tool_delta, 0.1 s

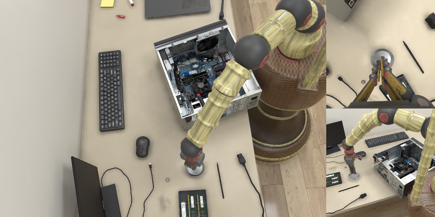R -38 1483 395, -1 100 3, 89 2 -46, 0. Camera 1541, -11 90 41, 99 12 0

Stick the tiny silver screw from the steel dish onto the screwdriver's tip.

R506504489508506507500
